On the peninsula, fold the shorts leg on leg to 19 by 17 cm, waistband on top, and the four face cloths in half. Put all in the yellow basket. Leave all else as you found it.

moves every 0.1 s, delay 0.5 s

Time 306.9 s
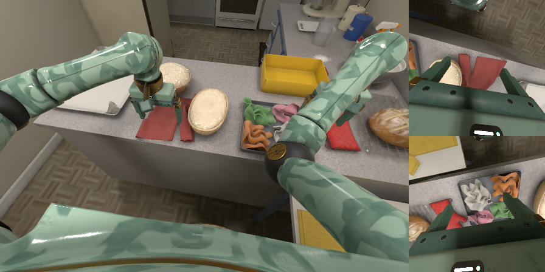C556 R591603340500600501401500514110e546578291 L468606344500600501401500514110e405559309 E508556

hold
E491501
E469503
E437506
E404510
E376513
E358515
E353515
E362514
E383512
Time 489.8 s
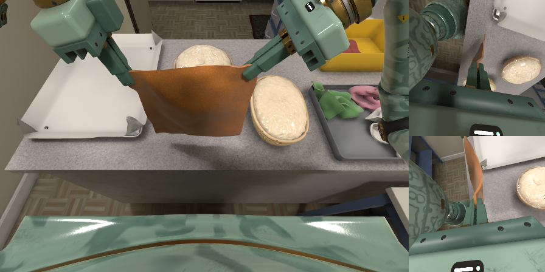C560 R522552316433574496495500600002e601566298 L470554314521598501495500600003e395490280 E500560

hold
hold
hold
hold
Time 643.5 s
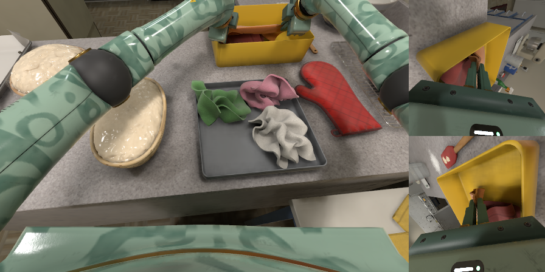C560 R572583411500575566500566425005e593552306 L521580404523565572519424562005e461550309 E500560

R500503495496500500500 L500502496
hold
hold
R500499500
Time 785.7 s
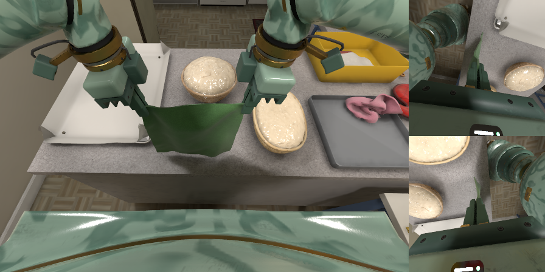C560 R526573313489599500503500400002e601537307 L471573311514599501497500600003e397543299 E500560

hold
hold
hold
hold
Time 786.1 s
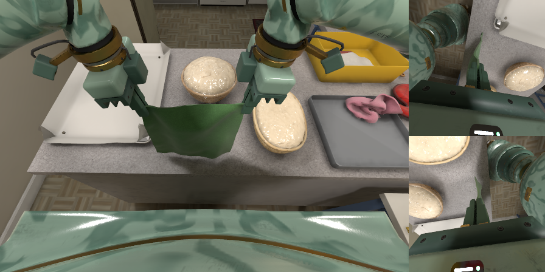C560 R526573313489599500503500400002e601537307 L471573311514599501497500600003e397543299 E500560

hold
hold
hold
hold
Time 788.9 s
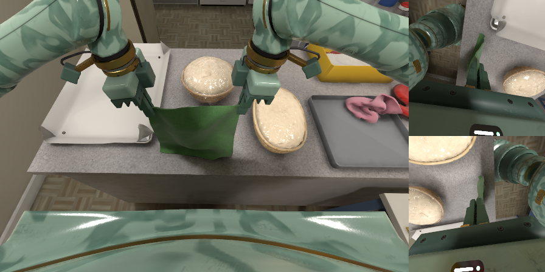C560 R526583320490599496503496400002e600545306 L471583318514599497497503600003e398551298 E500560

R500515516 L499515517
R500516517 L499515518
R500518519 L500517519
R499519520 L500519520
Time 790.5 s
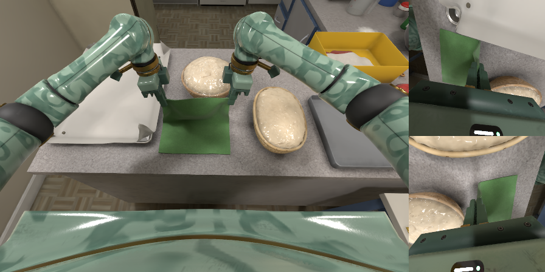C560 R525610350489599494503494400002e586564306 L470610348514599494497506600003e414571299 E500560

hold
hold
hold
hold
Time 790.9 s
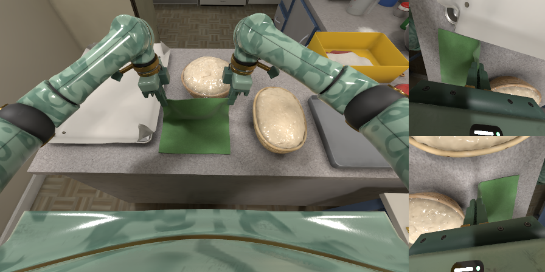C560 R525610350489599495503495400002e586565306 L470610348514599495497505600003e414571299 E500560

R499497494504501500500 L500498496504501499500
R498496488508503500500 L500496493509503499500
R498495483510504500500 L499495489511504500500
R499496482510504500500 L499497487510504500500
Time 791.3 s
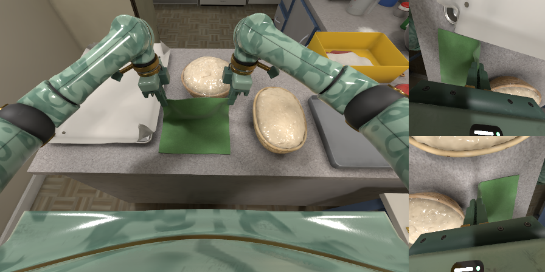C560 R525610350489599495503495400002e586565306 L470610348514599495497505600003e414571299 E500560

R499500482509502500500 L500500486508502500500
R499503482507500500500 L500503485507501500500e491512486
R499506481506500500500 L500506482506500500500
R499508481506500499500 L499508481506500500500
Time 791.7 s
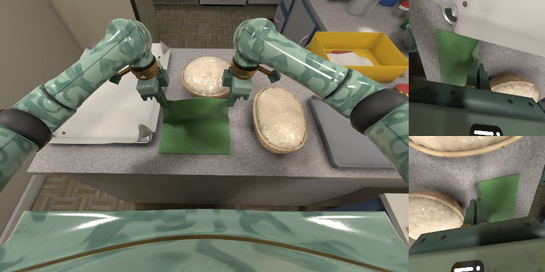C560 R524609347489599503500503400002e588566305 L470609346514599503500497600003e412572297 E500560

R499510482506500499500 L499510481506500500500
R500511483506500500500 L499512482507500500500
R500512483506500500500 L500513483506500500500
R501513483505500500500 L500513483505501500500
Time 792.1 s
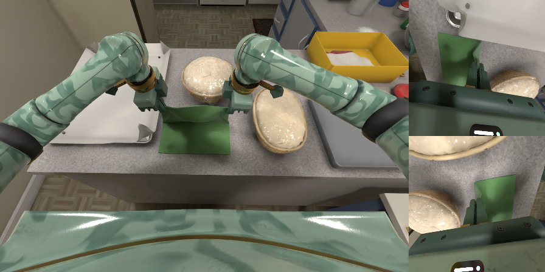C560 R524609339489598515498515401002e594568301 L470609340514598515502485599003e407576292 E500560

R500514484505500500500 L499514484505501500500
R500516485505500500500 L498515485505500499500
R500516487505500500500 L498516486505500499500
R501516488505500500500 L499517488505500500500
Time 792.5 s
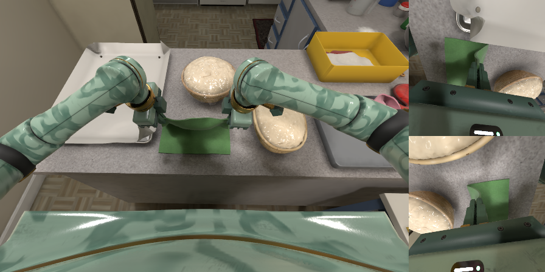C560 R524614332490597524498524403002e597572298 L470614333514596524502476597003e403581285 E500560

R501517490504500500500 L500517491504500500500
R500517492 L500516492
R499516494502500500500 L500515493501500500500
R499513496 L499514495502500500500
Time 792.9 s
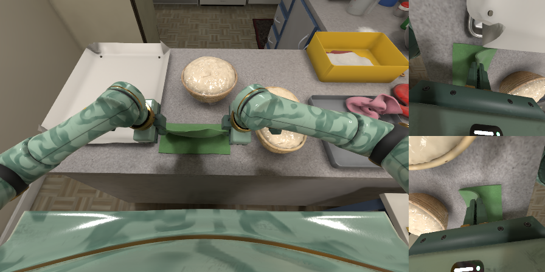C560 R524620325490595531498531405002e599577293 L469620326515594530502469595003e400586277 E500560

R500508497 L500508497
hold
hold
L500500500
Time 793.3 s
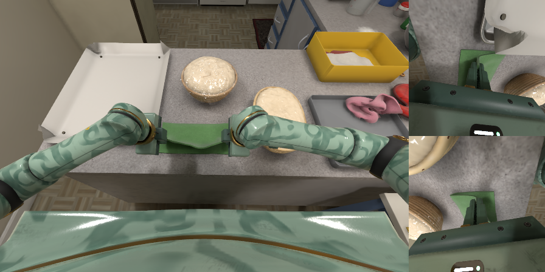C560 R524628322490593535498535406002e600582288 L469627323515593534503465594003e399589270 E500560

R500499500500500499510 L500500500500500500510
L499499500
R500499500500500500514 L499499500500500500520
R501498500 L499499500
R501497499500500500504 L499497499499500500505e501501499
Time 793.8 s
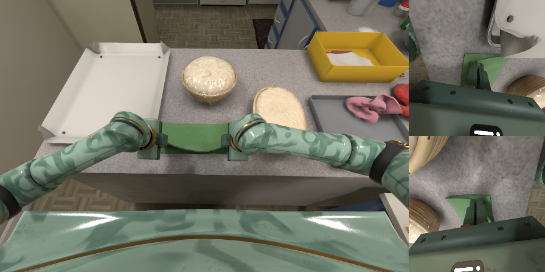C560 R524631321490593536498536407002e600584286 L469630322515592535503464593003e398590267 E500560

R500490498496500500500 L498489498496500500500
R498481497492500499505 L498481497492500500504
R497475496489501499500 L498476497490500501500
R496475497489501499503 L498475498489500501503
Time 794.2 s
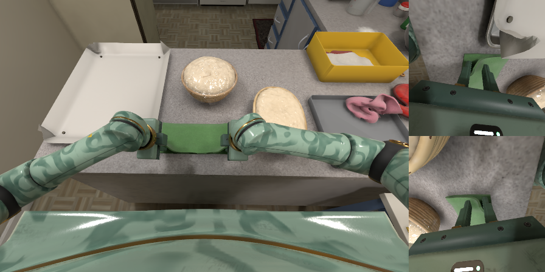C560 R524630321491593536498536407026e600583287 L469630322515592535503464593026e398590267 E500560

R497481502489500498500 L499480503489500501500
R498488510490500498503 L501487510489499502504
R498491519490500498500 L503491519490499503500
R499493527490500497503e484489515 L503493527491500503503
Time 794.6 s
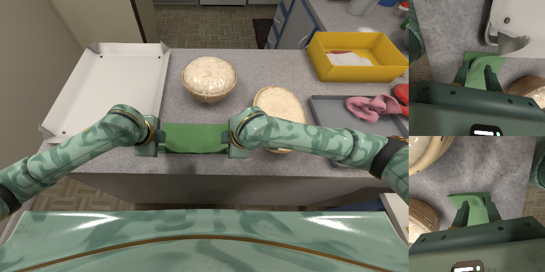C560 R524626320491595531498531405035e600581289 L468626321515594530503469595035e398589270 E500560

R498494532490500497500e481490515 L504494532491500503500
R498495533491501497504e479489515 L504494533490500503503
R499495530491501497500 L504495529491500503500
R499496524492500498500 L503496524492500502500
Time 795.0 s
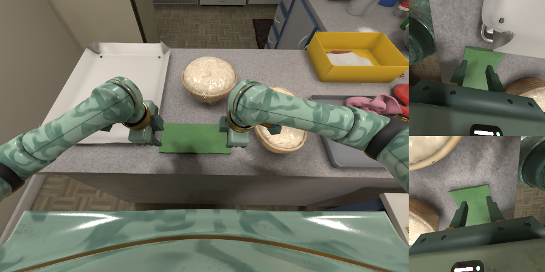C560 R523618321493599516498516401041e596575297 L468618322513598515502484599042e400583280 E500560

R500497513495500499500 L501497514495500501500
R500498504
L500499499
hold
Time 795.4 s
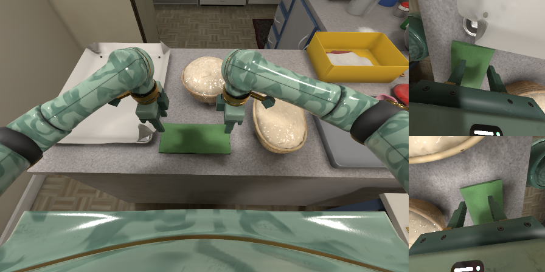C560 R522616334498600501498501400048e589570303 L469616335509600501503499600048e408577292 E500560

R500501500 L500501500
R500508501499500500500 L499508501499500501500
R500515502498500500500 L499515502
R500521503498500500500 L498520502498500501500e509513495
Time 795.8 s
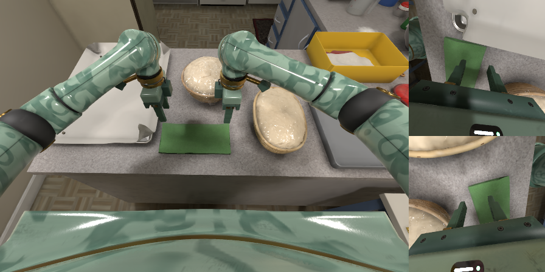C560 R522615340500600492498492400048e583567306 L470615341507599492503508600048e414573297 E500560

R500523503498500500500 L498523503498500501500
R499523502498500500500 L498523502498500501500
R500521501498500500500 L498521501498500501500
R500517500 L499517500
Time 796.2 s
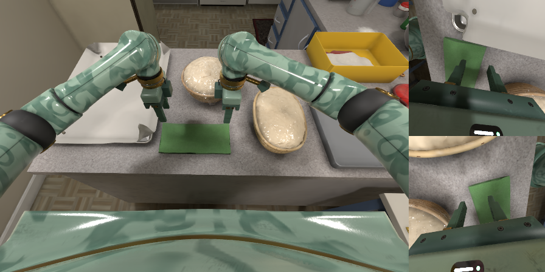C560 R522616341500600492498492400048e583567306 L470616342507599492503508600048e414574297 E500560

R500515499 L500514500
R500512500 L500512500
R500510500 L500510500
R500505500 L501505500
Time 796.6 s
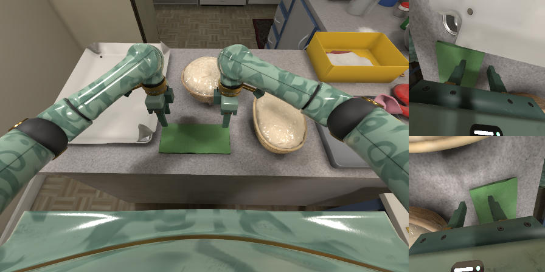C560 R521625342500599489498489401048e579572304 L469626343505599489503511599048e418579296 E500560

hold
L500500499
hold
R500500499
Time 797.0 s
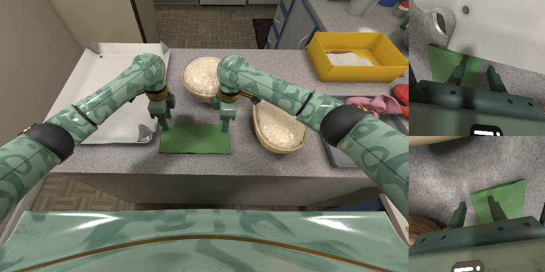C560 R521632342500599488498488401048e578575303 L469632343505599487503513599048e420582294 E500560

hold
R500500499500500500493 L500499499500500500493
hold
R500500498499500500491 L500500498500500500491
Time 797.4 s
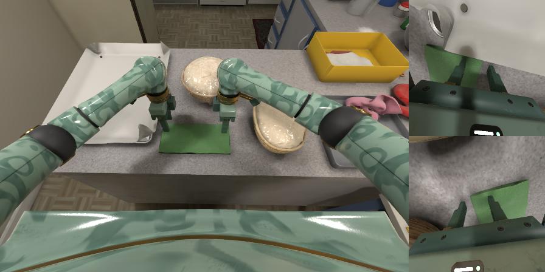C560 R521634342500599488498488401048e577576303 L469634343505599488503512599048e420582294 E500560

R500500497499500500494 L500500497499500500494
R500500497500500500491 L500500497499500500491
R500500496500500500491 L500501497500500500492
R500501496499500500491 L500502496500500500491
R500501496 L500501496499500500500
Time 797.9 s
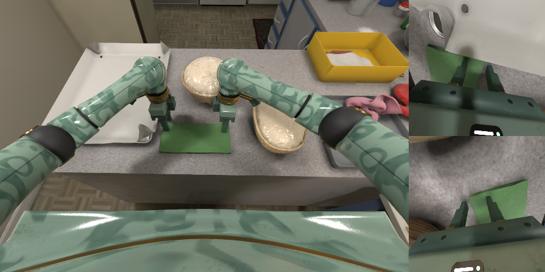C560 R521634342500599488498488401039e577576303 L469634343505599488502512599039e420582294 E500560

R500501496499500500494 L500501496499500500494
R500501496 L500501496
R500501497500500500494 L500502496499500500494
R500501497 L499502496
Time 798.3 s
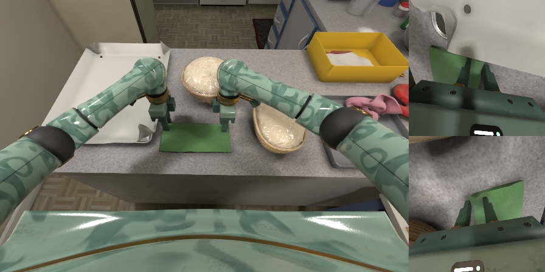C560 R521634341500599487498487401021e578576302 L469634342505599487502513599021e420582294 E500560

R500501497499500500494 L499502497499500500495
R500501497 L499501497
R500502498 L499503497499500500497
R500502498 L499503498
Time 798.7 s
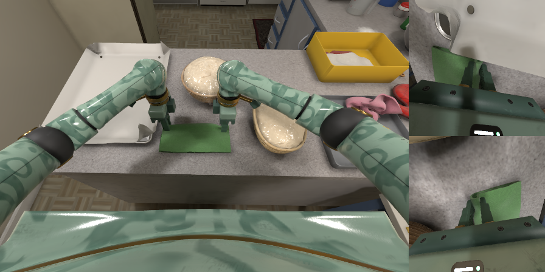C560 R521634339500599486498486401013e578576302 L469634341505599486502514599011e419583293 E500560

R500501498499500500495 L499502499
hold
L498502499500499501497
hold
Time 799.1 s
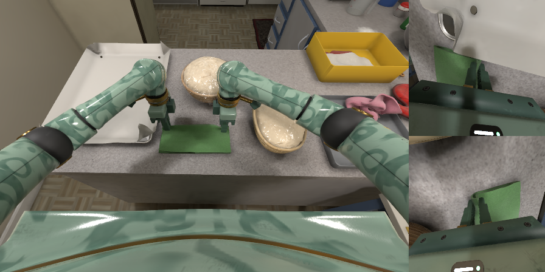C560 R521634339499599485498485401011e578576302 L469634340505599485503515599005e419583293 E500560

L499502499
hold
hold
R500497499502499499500 L499498499502500500500
